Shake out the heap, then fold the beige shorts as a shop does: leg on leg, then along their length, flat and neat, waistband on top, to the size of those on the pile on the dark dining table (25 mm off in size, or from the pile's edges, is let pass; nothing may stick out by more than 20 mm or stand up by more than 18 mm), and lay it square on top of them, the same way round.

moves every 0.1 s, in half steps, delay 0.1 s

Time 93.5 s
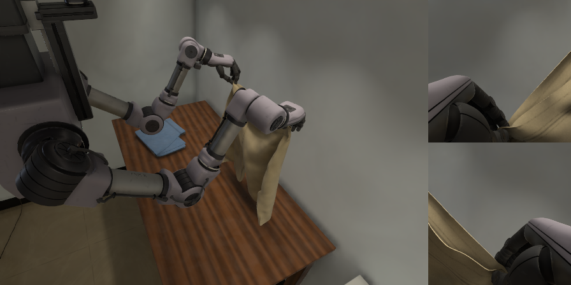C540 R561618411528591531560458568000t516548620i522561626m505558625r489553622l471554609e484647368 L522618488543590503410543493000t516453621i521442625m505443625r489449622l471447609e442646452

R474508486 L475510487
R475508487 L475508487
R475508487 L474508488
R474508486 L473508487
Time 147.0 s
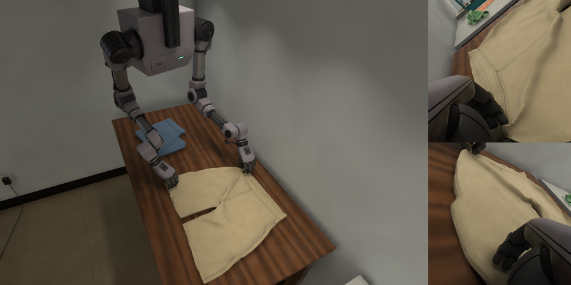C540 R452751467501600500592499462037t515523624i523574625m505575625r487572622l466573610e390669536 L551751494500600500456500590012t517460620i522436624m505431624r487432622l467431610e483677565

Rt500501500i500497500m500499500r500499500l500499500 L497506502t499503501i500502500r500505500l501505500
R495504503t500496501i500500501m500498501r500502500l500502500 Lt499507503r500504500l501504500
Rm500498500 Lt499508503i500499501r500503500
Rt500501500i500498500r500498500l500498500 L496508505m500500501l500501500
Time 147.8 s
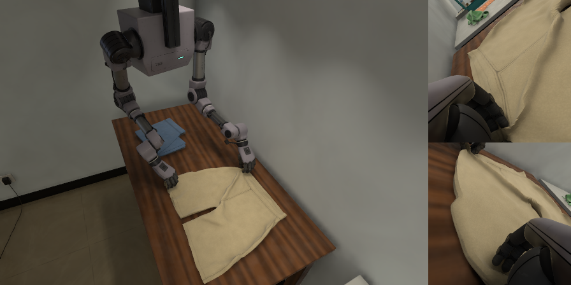C540 R452751467501600500592499462032t515525624i523571625m505572625r487568622l467569609e390669536 L551751494500600499456501590021t516471624i522437624m505433624r488435622l468434610e483677565

Rt500505499i500496499m500498500r500498500l500498500 Li501494501
Rt501512497i499493498m500496499r500497500 Lt500499500i500498501m500500501r500502500l500501500
R497506502t502520494i499488497m500494498r500497500l501497500 Lt500496500m500499501r500505500l501504500
Rt502520493i499488497m500494498r500498500 Lt500490498i500502500m500501500r501506500l501505500
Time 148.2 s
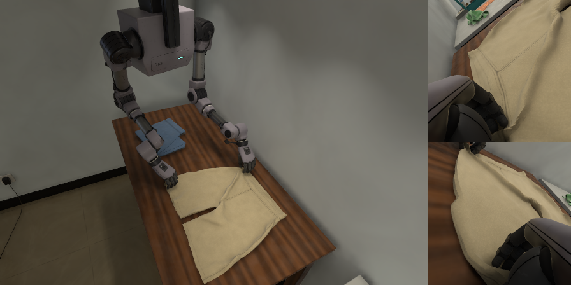C540 R452752467500600500592499462016t516536621i522565624m505568624r488566622l468567610e390669536 L551751494500600499456501590024t515473624i522434625m505433625r487433622l468432610e483677565

R497504502t501512496i499491498r500498500l500498500 Lt501485496i500505498m500503499l501504500
Rt500501500i500497500m500498500r500497500l501497500 Li500505499r500503500l501503500
R498504504t499495503i500500501m500499501r500497500 Lt500495499i500503500m500502500
Rt499493503i500501501r500497500l501497500 Lt499501501i500501501
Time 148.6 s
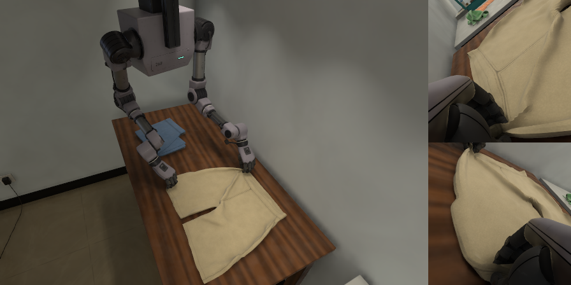C540 R452752467500600500592500462004t516544619i522560623m505565623r488563622l468564610e390669536 L551751494500600499456501590009t516460621i522438624m505435624r488438622l469437610e483677565

Rt499492503i500502501m500500501 Lt499504502i500500501r500501500l500501500
Rm500500501r500498500l500498500 Lt500501501i500501500r500502500l500502500
R497506502t500495502i500503501r500500499l500500499 Lt500499500m500502500
Rt500494503i500504502m500501502r500501500l500501500 L496508505t500496499i500503499m500503500r500502500l500502500
Ri500502502m500498502r500502500 Lt501490496i500506498m500505499
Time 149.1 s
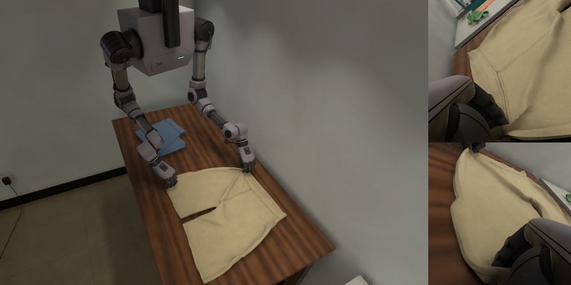C540 R452752467500600500592500462012t515535623i522560623m505564624r488561621l469562609e390669536 L551751494500600499456501590011t516463623i522439624m505435624r488440622l469439610e483677565

R496506505t500498501i500504502m500502502r500501500 Lt501487495i499507498m500505499
R496506505t500509498i500499500m500499500r500497500l501497500 Lt501490496r500501500l500501500
R496506505t501518494i500494498m500497499r500496500l501496500 Lt501489496i499507498m500504499
Rt502521492i499492497m500495498 Lt502481491i499512496m500506498r500501500
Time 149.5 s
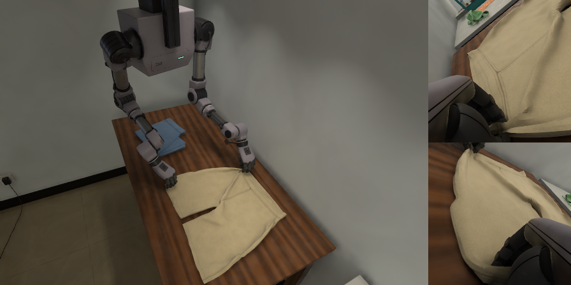C540 R452751467500600500592499462010t515537624i522560624m505564625r488561622l469561609e390669536 L551751494500600499456501590003t516458621i522441624m505438624r488441622l469440610e483677565

Rt502518492i499491497m500494498r500498500 Lt502479490i499513495m500507498r500501500l500501500
Rt503521489i499488495m500493498 Li499514495m500507498r500502500l500502500
Rt503521489i499487495 Lt503479490
Rt503522489i499486495m500494498r500499500l500499500 L496508505i499515495m500507498r500502500l500502500
Lt503478489m500508497
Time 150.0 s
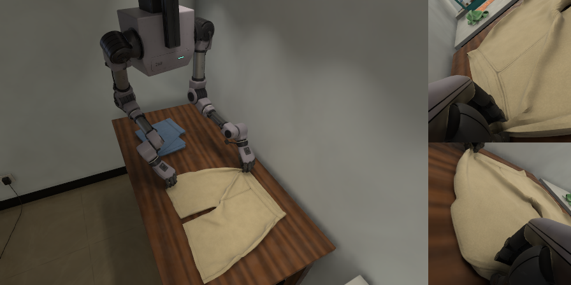C540 R452752467500600500592500462000t516545621i521558624m505561624r488558622l470559609e390669536 L551751494500600499456501590001t516456621i522441624m505440624r488443622l470442610e483677565

Rm500493498r500499500l500499500 Li499516494l500501500
Rt503522488i499485494r500499500l500499500 L496508505m500508497r500501500l500501500
Rm500492497l500499500 L496506505
Rt503523488r500499500 Lm500508497r500501500
Lt503477488i499516494r500501500l500501500
hold
Ri499484494r500499500
Li499517494m500509497r500501500
hold
Rl500499500
R497504502 Lt503476488i499517493r500501500l500501500
R497496502 L496504505m500509496
R499488498 L498500504r500501500
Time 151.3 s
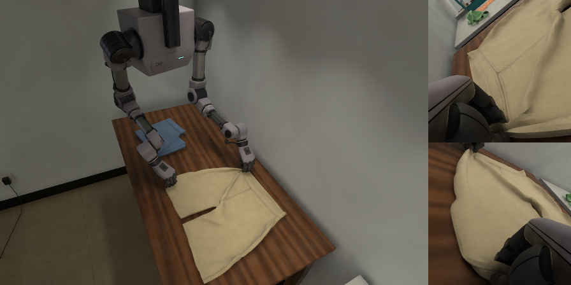C540 R452751467500600500592500462000t516545621i521558625m505561624r488556622l470556609e390669536 L551751494500600499456501590000t516456622i521442625m505441625r489446622l470445610e483677565

R501474494 L498492501t503475487l500501500
R504462488 L501482497
R505456485500498500500 L504478495i499518493
R505454482m500492497 L506476494r500501500
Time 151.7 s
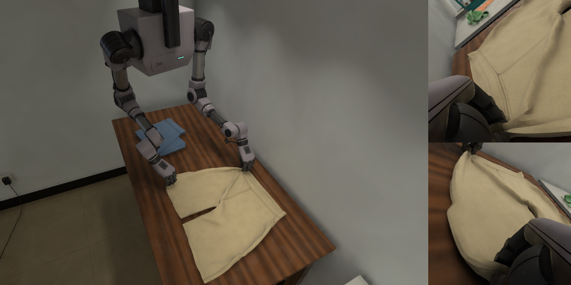C540 R452745465500600500592500462000t516545621i521559625m505561624r488556622l470556609e390668536 L551749494500600500456500590000t516456622i521442625m505442625r489446622l470446610e483677565

R506454480 L506474491
R508454479 L505476490
R511456476500502500500 L505476490501502502500
R512456474 L505476490501504502500
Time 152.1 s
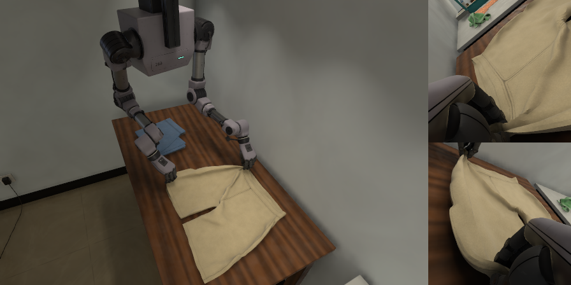C540 R453735461500600500593500462000t516545621i521559625m505561624r488556622l470556609e391669535 L552743492500600500456500590000t516456622i521442625m505442625r489447622l470446610e483677563

R513456473500502500500 L507478488500504500500
R511458472500504500500 L507478488500504500500
R512462471 L509478487500504500500
R514462470500502500500 L509478487500504500500
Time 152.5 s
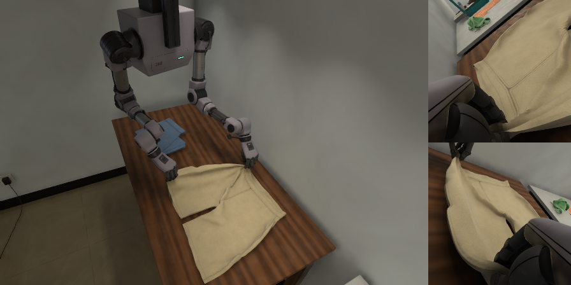C540 R456727456500600500592500461000t516545621i521559625m505561624r488556622l470556609e392671532 L553739490499600500458499591000t516456622i521442625m505442625r489447622l470446610e484677562

R515462467501504502500 L509480485
R515464467500506500500 L507482486500502500500
R515466464500508500500 L509482485500502500500
R515468467500508500500 L509482485500502500500
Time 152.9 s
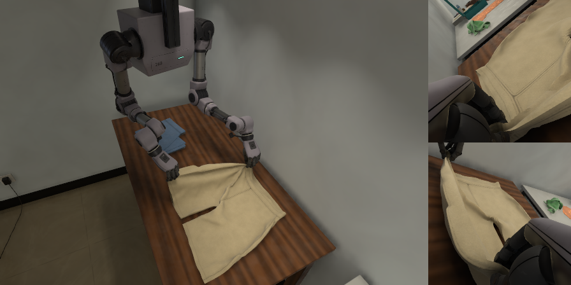C540 R459719449500600500591500458000t515545621i521559625m505561624r488556622l470556609e395673526 L555735487499600500460500592000t516456622i521442625m505442625r489447622l470446610e485676559

R517466463500508500500 L511482484500502500500
R516468461500508500500 L510482482500504500500
R516472461500508500500 L510486482
R516476466500506500500 L509488485
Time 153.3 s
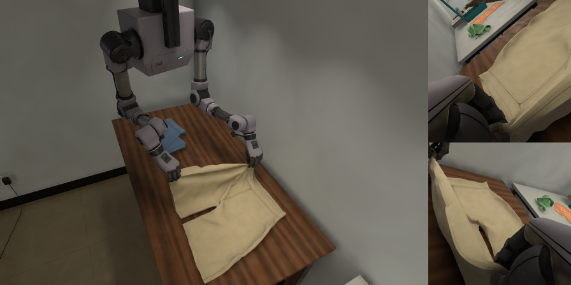C540 R462712441500600500588500452000t515545621i521559625m505561625r488556622l470556609e399676518 L557731483499600500462500593000t516456622i521442625m505442625r489447622l470446610e488676556

R512482474500504500500 L509490487
R508488483500504500500 L506494491500502500500
R504494491 L502498496
hold
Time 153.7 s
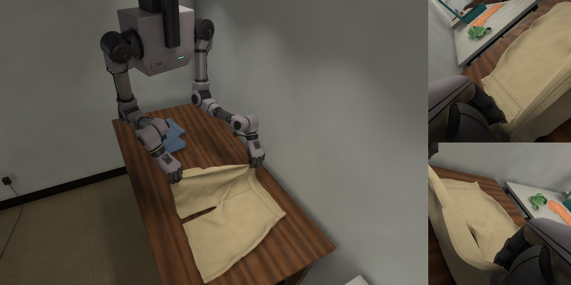C540 R465708435500600501586500449000t515545621i521558625m505561625r488556622l470556609e402677512 L558729480499600500463500593000t516456622i521442625m505442625r489447622l470446610e490675554

hold
hold
hold
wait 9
R502490496498504501500 L502494496
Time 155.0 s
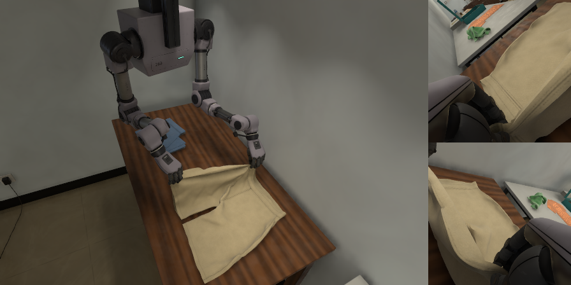C540 R465708435500600501586500449000t515545621i521558625m505561625r488556622l470556609e402677512 L558729480499600500463500593000t516456622i521442625m505442625r489447622l470446610e490675554

R505480492498506501500 L504488495500502500500
R508476490500508500500m500491497 L507486493499504498500
R508476490500508500500 L506488491
R508476490500508500500 L505488492500504500500
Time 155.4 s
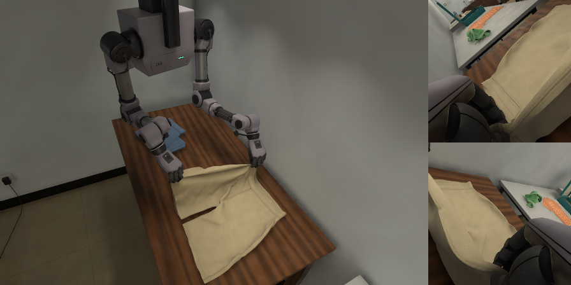C540 R466703433500600500583500444000t515545621i521558625m505561625r488555622l470556609e406677511 L559726479500600500465500594000t516456622i521442625m505442625r489447622l470446610e491675552

R506478491500506500500t504524487r500499500 L503490493
R503484493498504501500 L502492496
hold
hold
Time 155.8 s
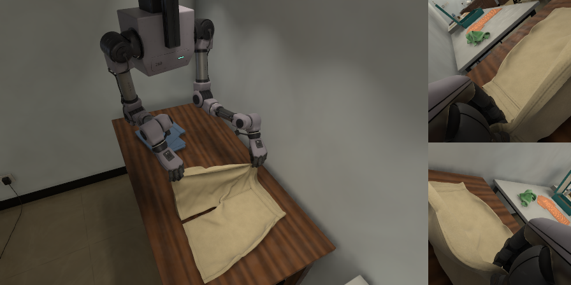C540 R467700432500600499581500442000t515545621i521558625m505561625r489555622l470556609e409677510 L560725478500600500466500594000t516456622i521442625m505442625r489447622l470446610e492674552

Ri499483493l500499500
R500500500 L502500499
B504499500
B513496500
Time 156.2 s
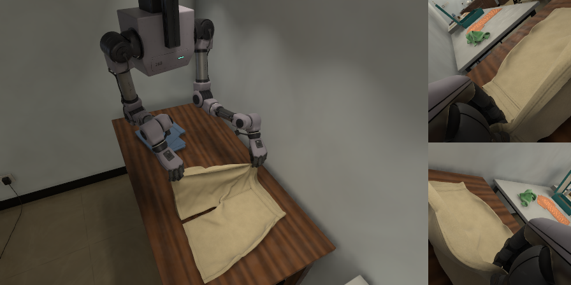C540 R467700432500600500581500442000t515545621i521558625m505561625r489555622l470556609e409677510 L560725477500600500466500594000t516456622i521442625m505442625r489447622l470446610e492674551

B527492500
B540489500
B550486500
B556484500
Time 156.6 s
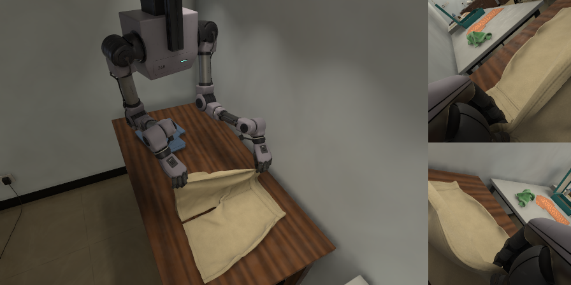C540 R474700418500600499581500442000t515545621i521558625m505561625r489555622l470555609e416677496 L567725463500600500466500594000t516456622i521442625m505442625r489447622l470446610e499674537

B559483500
B558483500
B552485500
B542488500
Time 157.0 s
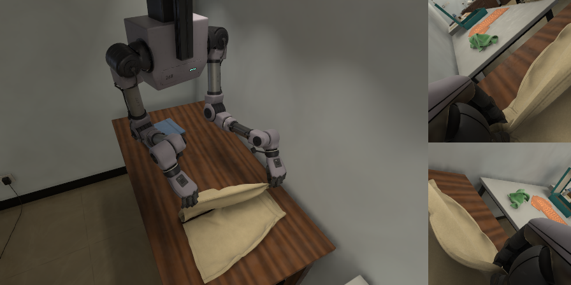C540 R486700394500600499581500442000t515545621i521558625m505561625r489555622l470555609e428677473 L579724440500600500466500594000t516456622i521442625m505442625r489447622l470446610e510674514

B530492500
B516495500
L499502506
hold
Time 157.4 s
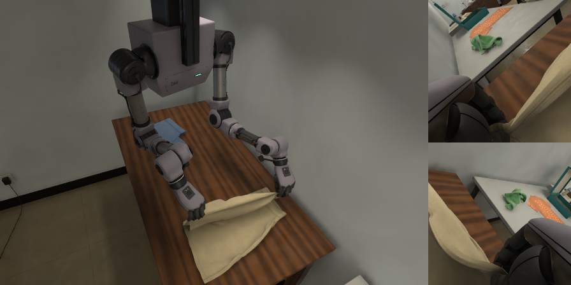C540 R490700386500600499581500442000t515545621i521558625m505561625r489555622l470555609e432677465 L583724432500600500466500594000t516456622i521442625m505442625r489447622l470446610e514674506

hold
hold
hold
hold
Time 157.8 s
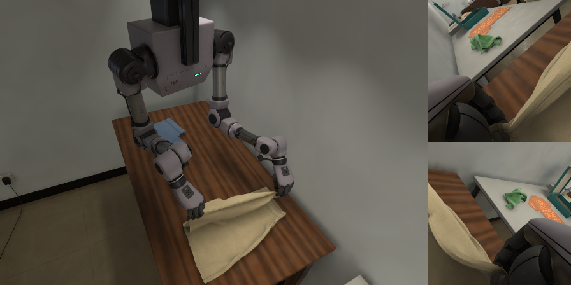C540 R489700387500600499581500442000t515545621i521558625m505561625r489555622l470555609e432677466 L582725433500600500466500594000t516456622i521442625m505442625r489447622l470446610e514674507

hold
hold
hold
R500500500 L500500500
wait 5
R503504493500502500500 L502502499
R506510487501504502500 L504504495
R511516476502506503500 L506508491503498501500
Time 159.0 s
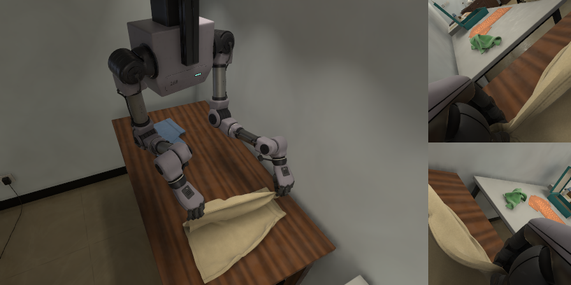C540 R490701387500600500581500441000t515545621i521558625m505561625r489555622l470555609e432677466 L582725433500600500466500594000t516456622i521442625m505442625r489447622l470446610e514674507

R516520469502508503500 L507510488504498502500
R518524465502508503500 L506512487504498502500
R518528465502510503500 L507514488506498501500
R518532465502510503500 L506516487506498501500
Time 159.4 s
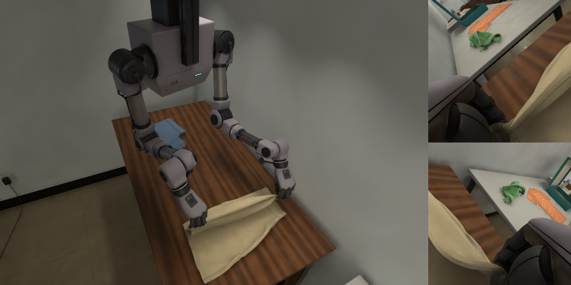C540 R493705381497600502578503437000t515545621i521558625m505561625r489555622l470555609e434678460 L583727430498600502465498594000t516456622i521442625m505442625r489447622l470446610e516673504

R518532465502510503500 L507516486503498501500
R519534467504510502500 L509516487503498501500
R517534468504512502500 L507516488506498501500
R516536469502512503500 L507514488506496501500
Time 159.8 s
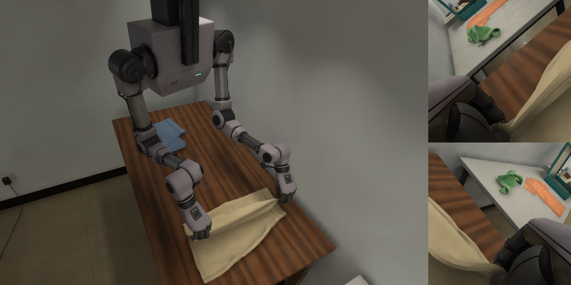C540 R497712373495600505573507432000t515545621i521558625m505561625r489555622l470555609e438677453 L585731428497600505464494593000t516456622i521442625m505442625r489447622l470446610e519672500

R514534470502510503500 L504516488
R516538473503512505500 L505516490503498501500
R516538473503512505500 L505516490504496502500
R516540473504512502500 L507516488504496502500
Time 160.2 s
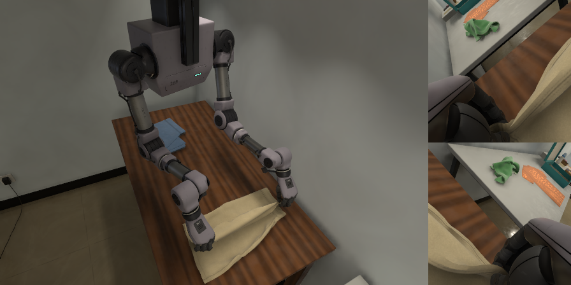C540 R500720367493599508567511426000t515545621i521558625m505561625r489555622l470555609e442676447 L586734425496600508462491592000t516456622i521442625m505442625r489447622l470446610e522670497

R513540473504512502500 L507516488504498502500
R513542475503514505500 L504518491506498501500
R514542477503512505500 L506518491504496500500
R514542477505512504500 L506518491503496501500
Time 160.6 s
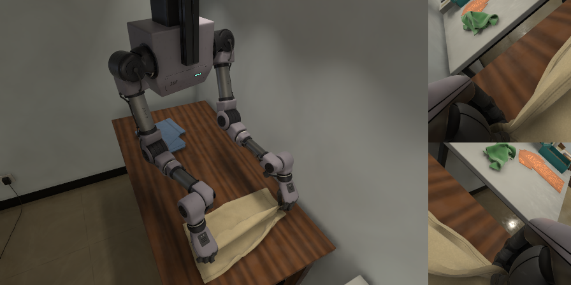C540 R503729362491599513559516421000t515545621i521558625m505561625r489555622l470555609e447675441 L587738423494599512460487591000t516456622i521442625m505442625r489447622l470446610e525668493

R511542476505512504500 L504518491504496502500
R512540478505512504500 L505518492
R511536481507510503500 L505514492503498501500
R507528486504506502500 L504512495503498501500
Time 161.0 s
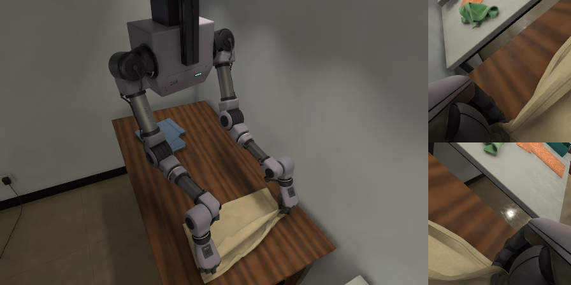C540 R505738357489598518551521417000t515545621i521558625m505561625r489555622l470555609e453672434 L588742421493599514457484589000t516456622i521442625m505442624r489447622l470446610e528666490

R504520491502504503500 L501508494501498502500
R502510496
R502504499500502500500 L501502502
R500500500
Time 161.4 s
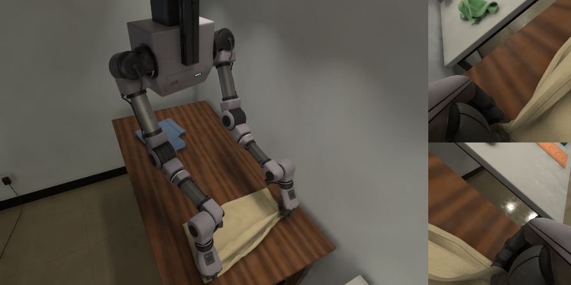C540 R506743355488597521548524416000t515545621i521558625m505561625r489555622l470555609e456669430 L588744421492598515456483588000t516456622i521442625m505442624r489447622l470446610e530664488

hold
hold
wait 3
R502502499504500502500 L499502498503500501500
R501504497507502503500 L501504497506500501500
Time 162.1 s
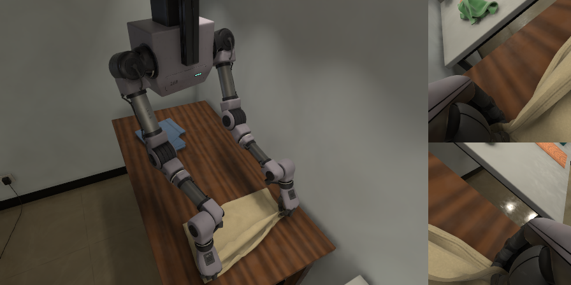C540 R507743355488597521547524415000t515545621i521558625m505561625r489555622l470555609e456669430 L588744421492598515456483588000t516456622i521442625m505442624r489447622l470446610e530664488

R501506494508502505500 L501504494506500501500
R502510496509502506500 L501506497507500503500
R503510498510504505500 L499506498507500503500
R502508496510504505500 L501506494507500503500m500509497
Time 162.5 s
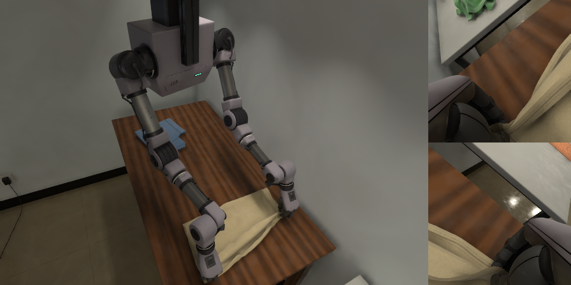C540 R507745355485595526546530416000t515545621i521558625m505561625r489555622l470555609e459667426 L588745420491598519457478587000t516456622i521442625m505442624r489447622l470446610e532662486

R502508496510504505500 L498508494507500503500
R502508496510502505500 L500506496507500503500
R502506496509502506500 L501504497507500503500t503474487i498518492r500501500l500501500
R501506497508502505500 L501504497
